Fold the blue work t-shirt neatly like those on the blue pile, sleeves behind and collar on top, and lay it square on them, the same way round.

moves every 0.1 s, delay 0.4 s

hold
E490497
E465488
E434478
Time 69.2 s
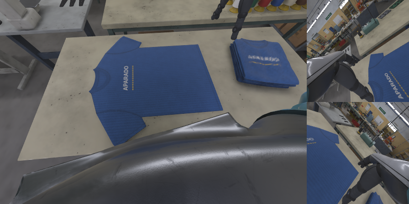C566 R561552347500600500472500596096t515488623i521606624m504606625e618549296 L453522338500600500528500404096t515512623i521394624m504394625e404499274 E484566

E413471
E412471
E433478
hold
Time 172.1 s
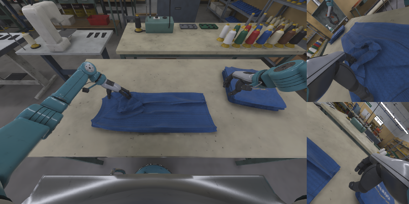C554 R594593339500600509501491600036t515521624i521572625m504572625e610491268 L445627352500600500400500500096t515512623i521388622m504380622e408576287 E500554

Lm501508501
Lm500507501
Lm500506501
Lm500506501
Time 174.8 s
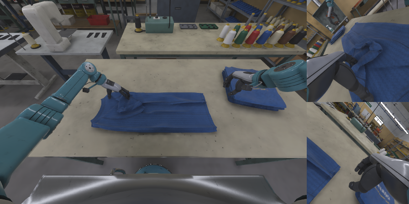C554 R594593339500600509501491600036t515521624i521572625m504572625e610491268 L445627352501600500400501500096t515512623i522392623m504394625e408576287 E500554

Li500501500
hold
hold
Lm499502500
hold
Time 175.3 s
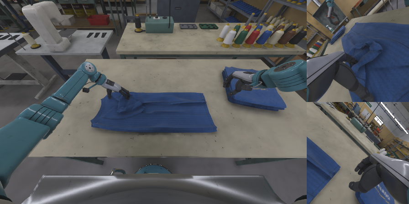C554 R594593339500600509501491600036t515521624i521572625m504572625e610491268 L445627352501600500400501500096t515512623i521395624m504394626e408576287 E500554

Lm500501500
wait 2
Li500502500
Li500503501
Li500504501
Li500505502
Li500506502
Li500506501
Li499505501
Li499504501
Li499504501
Li500504501
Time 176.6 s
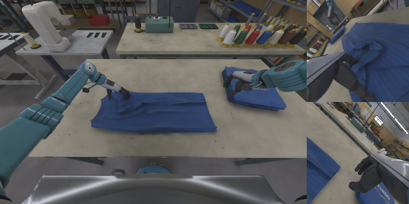C554 R594593339500600509501491600036t515521624i521572625m504572625e610491268 L445627352501600500400501500096t515512623i521399625m504394625e408576287 E500554

Lm500501501
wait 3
Lm499500500
hold
hold
L499499500500500500500t500495501i500505500m500505500
L499498501500500501500t500489502i500509500m500511500
L500497501t500487501i500508499m500512500
L501495501t500487500i501507499m500512500
L501495501500500500500t500490500i501508500m500512500
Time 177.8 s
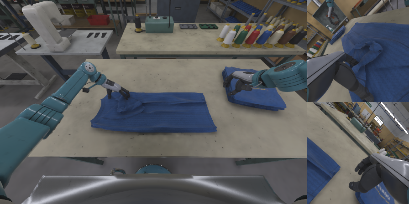C554 R594593339500600509501491600036t515521624i521572625m504572625e610491268 L445626352501600500400501500096t515512623i521403626m504394625e408576287 E500554

L501496501t500489500i500504500m500512500
L502496502t500496500i500504500m500505500
L502496502t500497500i500503500m500505500
L502497501t500497500
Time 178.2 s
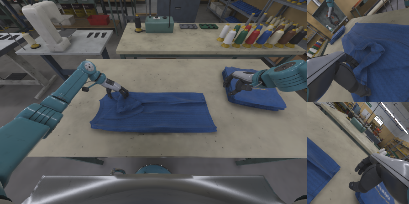C554 R594593339500600509501491600036t515521624i521572625m504572625e610491268 L445625352500600500400500500074t515498625i521413626m504407625e408575287 E500554

L502497501t500496500i500503500
L502497502500500499500t501484499i499510499m500506499
L502497502t502475495i499517497m500509498
L503497502500500499500t500502500i500497500m500499500
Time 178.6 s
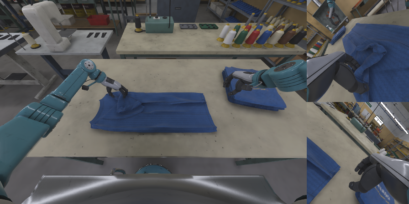C554 R594593339500600509501491600036t515521624i521572625m504572625e610491268 L446623353500600500400500500058t515490625i521419626m504417626e408575288 E500554

L503498502500500499500
hold
hold
L501502501
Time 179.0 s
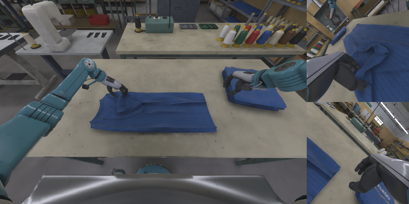C554 R594593339500600509501491600036t515521624i521572625m504572625e610491268 L447622354501600500400501500034t516475624i521429625m504424625e409574288 E500554

L503505502500500499500
L504506502500500498500
L504506502
L503506502500500499500
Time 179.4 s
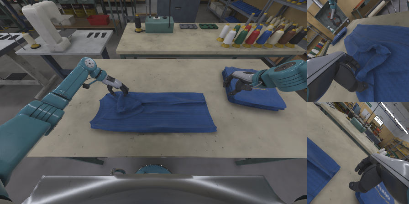C554 R594593339500600509501491600036t515521624i521572625m504572625e610491268 L448621354502600500400502500051t515486625i521420626m504420625e409574289 E500554

L503506502501500499500
hold
L501501500500500499500
L500500500
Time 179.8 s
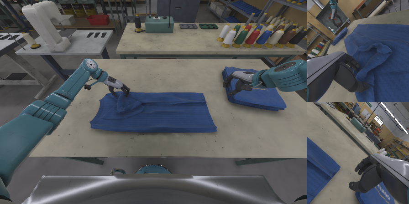C554 R594593339500600509501491600036t515521624i521572625m504572625e610491268 L449624355504600500400504500051t515486625i521420626m504420625e411574290 E500554

hold
hold
hold
L500501500
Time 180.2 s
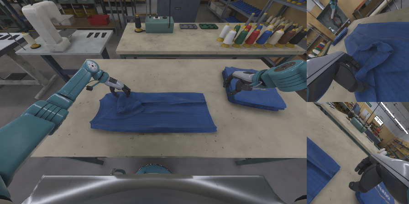C554 R594593339500600509501491600036t515521624i521572625m504572625e610491268 L450625355505600500400505500051t515486625i521420626m504420625e412575290 E500554

L500503500
L500504500
L500503500
L500503500
Lt500501500
L500503500
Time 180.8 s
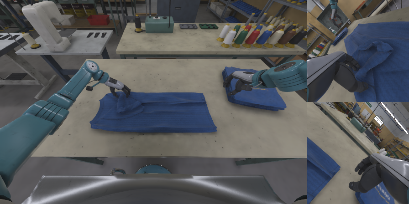C554 R594593339500600509501491600036t515521624i521572625m504572625e610491268 L450626355506600500400506500051t515486625i521420626m504420625e412575290 E500554

hold
hold
Lt499501500i500499500
L500503499
Lm501500500
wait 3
L500504500
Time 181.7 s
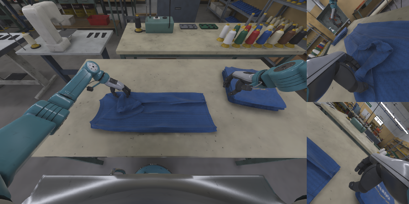C554 R594593339500600509501491600036t515521624i521572625m504572625e610491268 L450626356505600500400505500052t515487624i521420626m504420625e413575290 E500554

L500504500500500501500i500499499
L500504500500500502500m499500500
hold
L499504500500500501500
Lt499500500
Li501500501
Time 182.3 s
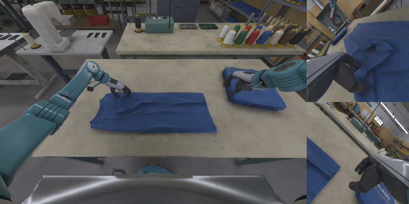C554 R594593339500600509501491600036t515521624i521572625m504572625e610491268 L450627356504600501400504500053t515487624i521420625m505420625e413575290 E500554

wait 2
L499505500t500499500
hold
Li500499500
hold
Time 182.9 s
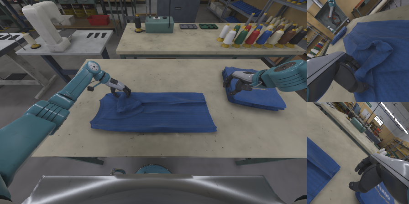C554 R594593339500600509501491600036t515521624i521572625m504572625e610491268 L450627356503600501400503500052t515487624i522420625m504420625e413575290 E500554

hold
Lt499506500i500493500m501493500
L500504500t499513500i499486500m501486500
Lt499521499i499478499m501478500
Lt500526497i499478498m500474498
Lt500527494i500478494m500474497
Lt501522493i500486494m500481497
L498503499t501513494i501494496
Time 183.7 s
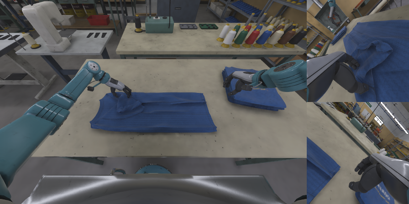C554 R594593339500600509501491600036t515521624i521572625m504572625e610491268 L450627356503600501400503500067t515492625i521411626m505411625e413575290 E500554

L499502500t501504497i501502501m500497499
L500502500t501498500i501504502m499502500
L500502500t502492504i500505502m499505501
L500503500t502490506i500505502m499507502
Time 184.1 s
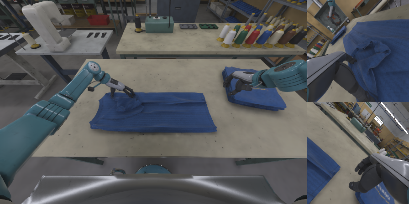C554 R594593339500600509501491600036t515521624i521572625m504572625e610491268 L450628355503600500400503500096t515521619i520389622m505382623e413575290 E500554

Lt499488505i500505502m500508502
L500504500m500509502
Lt498490503i500504501m500508501
Lt499490503m500508502
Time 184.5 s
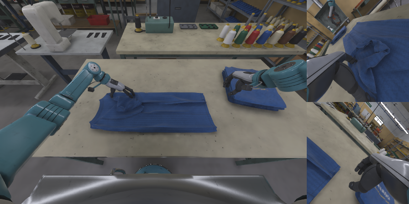C554 R594593339500600509501491600036t515521624i521572625m504572625e610491268 L450628355503600501400503500096t516520619i521391623m504383623e413575290 E500554

Lt499490503m500507502
L499504500t500489503m500507502
L499504499499500500500t500490503
L499505499t500491502i501500500m500506501
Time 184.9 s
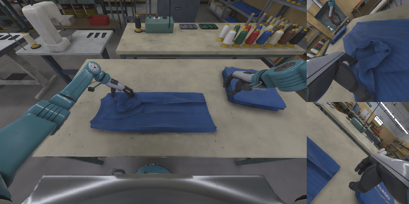C554 R594593339500600509501491600036t515521624i521572625m504572625e610491269 L450628356503600501400503500096t515515622i521395624m504390624e413575290 E500554

L499505499t500492502
L499504499
Li500499500
Lt501495501i500499499
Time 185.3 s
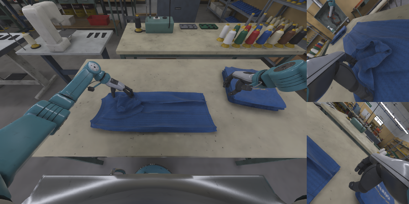C554 R594593339500600509501491600036t515521624i521572625m504572625e610491268 L450627356503600501400503500096t515510624i521396624m504393625e413575290 E500554

Li500501500
Lt501496501i499502500
Lt501497501i499503501m500503501
Lt502497501i499504502m500502501
Lt502498501i500505502
Lt502498500i500506501
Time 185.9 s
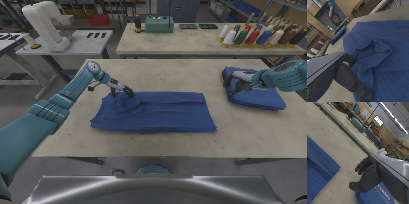C554 R594593339500600509501491600036t515521624i521572625m504572625e610491268 L450627356502600501400502500096t515508624i521396624m504395625e413575290 E500554

Lm500501500
Lt502499500
Lt502499500
Li500504501m499500500
Lt502499500i500505502
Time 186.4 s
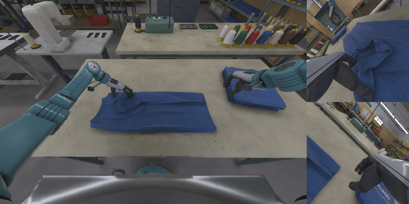C554 R594593339500600509501491600036t515521624i521572625m504572625e610491268 L450627356503600501400503500096t515508624i521400626m504395626e413575290 E500554

hold
Li500504501m500499500
Lt502498500
Li500502500
hold
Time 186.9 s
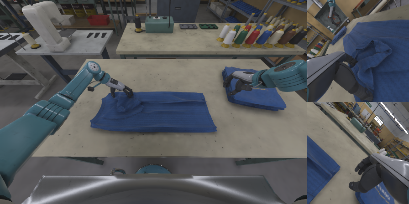C554 R594593339500600509501491600036t515521624i521572625m504572625e610491268 L450627356503600501400503501096t515509623i521402626m504395626e413575290 E500554

Li500502500
Lm501499499
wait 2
Li500504501m500499500
L499505500t501498500
Li500505501
L500504499
Lm500500501
Lt500499501
Li500505501
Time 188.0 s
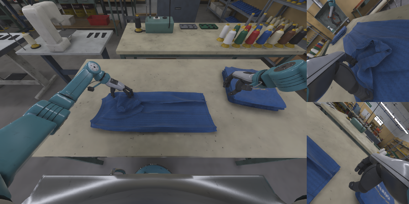C554 R594593339500600509501491600036t515521624i521572625m504572625e610491268 L450627356503600500400503500096t516508623i521402626m504393625e413575290 E500554

Li499506501
hold
Lt500499499
L498505500i500505501
hold
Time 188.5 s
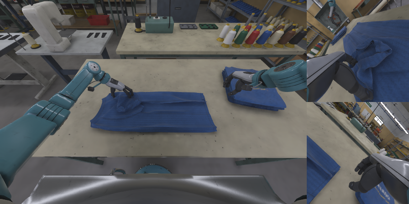C554 R594593339500600509501491600036t515521624i521572625m504572625e610491268 L451627356503600500400503500095t516508623i521403626m504394626e413575290 E500554

Lt500498501
Lt499499501i500504501
L499504499
hold
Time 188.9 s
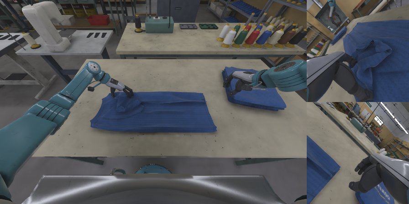C554 R594593339500600509501491600036t515521624i521572625m504572625e610491268 L450627356503600500400503500094t516508622i521404626m504393626e413575290 E500554

Lm499500499
Lt499499500
Li500503500
Li500502500
Lt499500499
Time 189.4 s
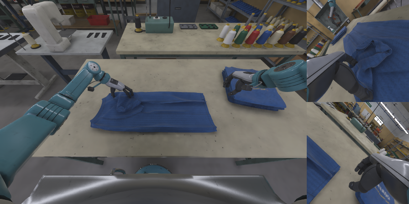C554 R594593339500600509501491600036t515521624i521572625m504572625e610491268 L451627356503600500400503500094t516508623i520404627m504394625e413575290 E500554

hold
Lm500500501
L499504500i501503501
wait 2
Lt500499500m501501500
hold
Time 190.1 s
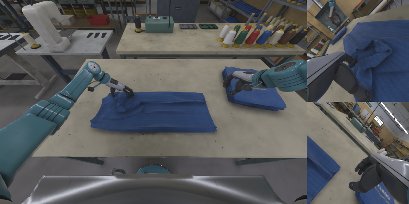C554 R594593339500600509501491600036t515521624i521572625m504572625e610491268 L450627356503600500400503500095t515508622i520404626m504393625e413575290 E500554

Li500502500
hold
Li500501500m500501500
hold
Li500502501
Lt500499501
hold
Lm499501501
Lt501499500i501501500
L499505500i501500500
Li501499499m500501500
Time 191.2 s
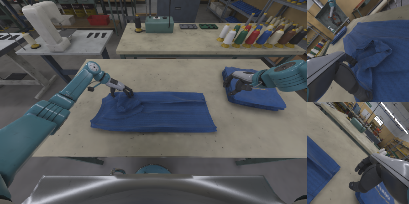C554 R594593339500600509501491600036t515521624i521572625m504572625e610491268 L450627356504600500400504500095t516508622i521404627m504393625e413575290 E500554

Li500499499
hold
Li500501500
Lt501500500i500501500
Li500501501
Li500502501
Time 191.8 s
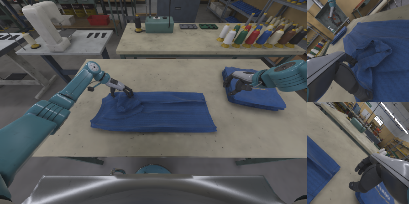C554 R594593339500600509501491600036t515521624i521572625m504572625e610491268 L450627356504600500400504500095t516508622i521403626m504393625e413575290 E500554

Li500503501
hold
hold
Lm500502500
hold
hold
Li499502500
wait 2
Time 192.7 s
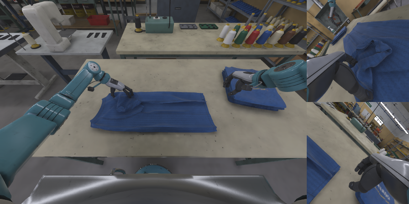C554 R594593339500600509501491600036t515521624i521572625m504572625e610491268 L450627356504600500400504500095t517509622i521403626m504394625e413575290 E500554

Li500503501
Lm499501500
Li500504501
Li500503500
hold
Li500502500
Lm500500501
Li499503501
Li499504501
hold
Lt501499500i500504501m501500500
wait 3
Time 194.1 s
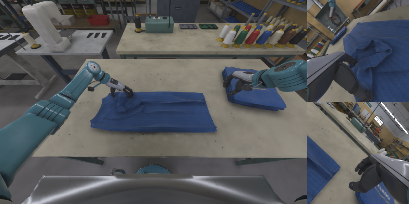C554 R594593339500600509501491600036t515521624i521572625m504572625e610491268 L451627356504600500400504501095t517509622i521404626m504394626e413575290 E500554

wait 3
Li500503500
Lm500500499
Li499502500
Lt502499501i499504501
Li499503501
Li500504501
Lm499500501
hold
hold
Li499503500
Lt501500500
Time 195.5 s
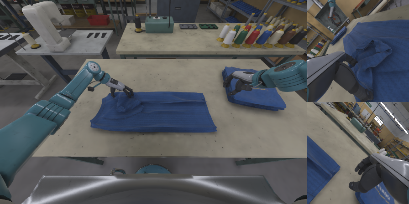C554 R594593339500600509501491600036t515521624i521572625m504572625e610491268 L450627356503600500400503501095t517508623i521404626m504393625e413575290 E500554

hold
hold
Li500503501
Li500504501
Lm501500500
hold
hold
Li500504501
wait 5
Li499503500m499500500
hold
Li499502500
Li500503501
Li500504501
Li500504501
Li500503501
hold
Li500502500m500501500
hold
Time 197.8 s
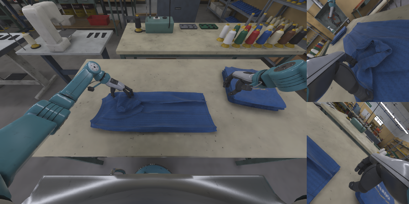C554 R594593339500600509501491600036t515521624i521572625m504572625e610491268 L451627356503600500400503501095t517509623i521404626m504394625e413575290 E500554

Li500501500
Li500501500
hold
hold
Lm501500500
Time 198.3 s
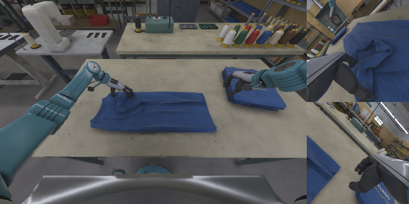C554 R594593339500600509501491600036t515521624i521572625m504572625e610491268 L451627356504600500400504501095t517509623i521404626m504394625e413575290 E500554

L498504499i500502501
L496504498i500503501
L494504497t502500500i500502500
L493504497m500501500
L493503497
L494503498t501500500i500504501
L494504498i500503501
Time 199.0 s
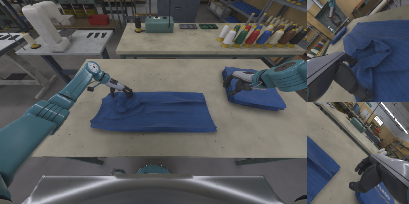C554 R594593339500600509501491600036t515521624i521572625m504572625e610491268 L450627355503600500400503500096t517508623i521403626m505393625e413575290 E500554

L493504497i500504501
L493503497m500502501
L493503497
L494504497
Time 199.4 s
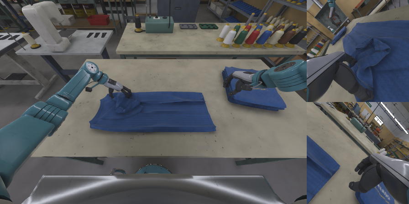C554 R594593339500600509501491600036t515521624i521572625m504572625e610491268 L448627355503600500400503500095t518508622i521403626m504393625e411575289 E500554

L494504497
L495504498
Lm499502500
Li500504501
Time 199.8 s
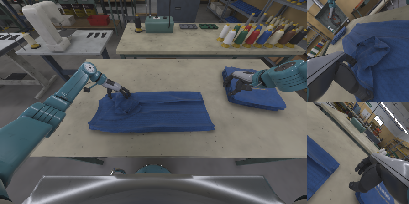C554 R594593339500600509501491600036t515521624i521572625m504572625e610491268 L446627354503600501400503500095t518508622i521403626m504394625e410576288 E500554

Lt499500500
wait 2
Lm501501501
hold
Lm501501500
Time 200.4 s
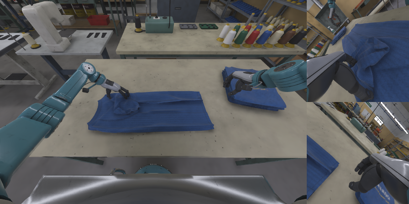C554 R594593339500600509501491600036t515521624i521572625m504572625e610491268 L445627354504600500400504500094t518508622i521404627m504394626e409576288 E500554

L498504499i500503500
hold
Li500502500
L500500500500500500500i500503501m500500501
L499499500
L498498499499500501500i500504501
L497493498i500502500m500500499
L497488499500500501500t499502501
L496484499500500501500t498504501i500494499
L495482498i500489498
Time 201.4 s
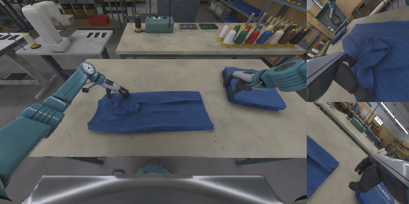C554 R594593339500600509501491600036t515521624i521572625m504572625e610491268 L445627353504600501400504500094t517508622i521405627m504394626e409576287 E500554

L492482498500500501500i500490498
L489483497i500494498
L487485497500500501500
L484486496
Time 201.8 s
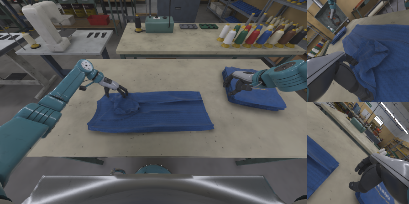C554 R594593339500600509501491600036t515521624i521572625m504572625e610491268 L443622353502600500400502500096t516511623i521405627m504394625e407575287 E500554

L483488496
L483491496
L486494497499501501500
L489496498
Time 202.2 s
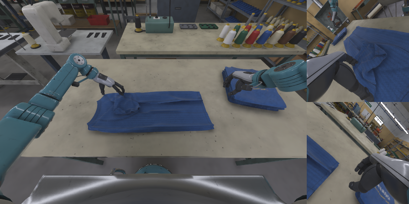C554 R594593339500600509501491600036t515521624i521572625m504572625e610491268 L439615352500600500400500500096t515512623i521397625m504394625e403572286 E500554

L494498499
hold
hold
hold
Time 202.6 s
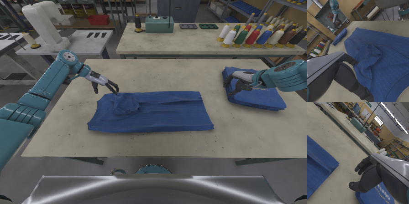C554 R594593339500600509501491600036t515521624i521572625m504572625e610491268 L432611350500600500400500500096t515512623i521399626m504394625e399570285 E500554

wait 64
L503500500t500491501i500502500m500505500
L506500500i500507500m500511500
L509500500t500492501i501508500m500513501
L511500499t500494500m500506500
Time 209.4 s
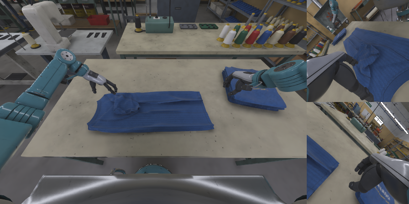C554 R594593339500600509501491600036t515521624i521572625m504572625e610491268 L430610350499600499400499501096t515512623i521399626m504394625e399570285 E500554

L514501499i500500499m500504500
L516502499t500496501m500501500
L517502499501499499500t500489501i500505500m500505500
L516502499t500499500i500501500m500501500
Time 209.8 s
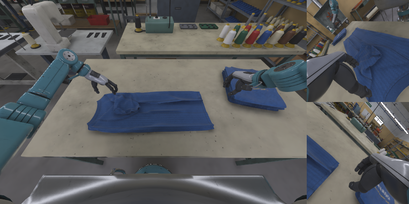C554 R594593339500600509501491600036t515521624i521572625m504572625e610491268 L433610350499600499400499501081t515503624i521407626m504405625e399570285 E500554

L516502499t500502499
L516502498
L515503498
L514503498t500501500
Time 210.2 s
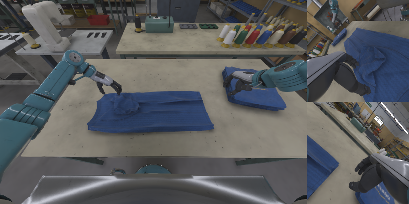C554 R594593339500600509501491600036t515521624i521572625m504572625e610491268 L440611349500600500400500500070t515494625i521410626m504409625e401572285 E500554

L514503497
L514504497
L513505497
L513505497
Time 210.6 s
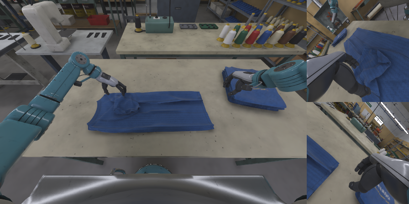C554 R594593339500600509501491600036t515521624i521572625m504572625e610491268 L446612348500600500400500500075t515498624i521408626m504408625e403574285 E500554

L514507497
L514509497
L513510496
L511511495
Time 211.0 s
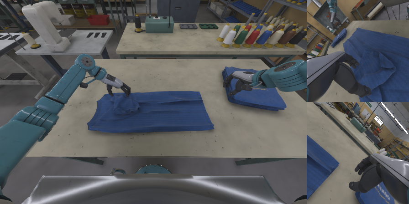C554 R594593339500600509501491600036t515521624i521572625m504572625e610491268 L452614347500600500400500500076t515499624i521408626m504408625e405576285 E500554

L508512493
L505512492
L502512490
L501511489
